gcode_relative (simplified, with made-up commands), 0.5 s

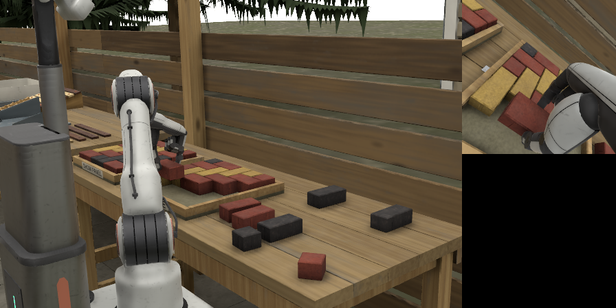R 457 594 116, 0 0 -100, 100 4 0, 32, tips 24 30 177, 20 103 178, 9 64 89, -14 61 79, -31 59 72. Base. Camera -478 -1096 630, 56 79 -25, 81 -59 -3

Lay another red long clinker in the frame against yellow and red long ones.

G91 G1 X-4.5 Y9.4 Z-0.7 A-0.1 B0.0 C-1.5 S16.7
